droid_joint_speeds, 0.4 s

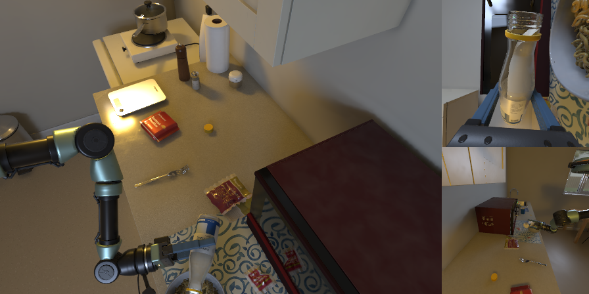R joints -8 81 137 109 25 -100 145, 511 -258 145, 96 -27 4, 6 7 -100, 56. Torso joints 696. Camera 432 -485 833, 27 56 -78, 89 -45 -1

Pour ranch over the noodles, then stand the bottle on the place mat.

[0.00, 0.00, 0.00, 0.00, 0.00, 0.00, 0.00, 0.44, 0.000]
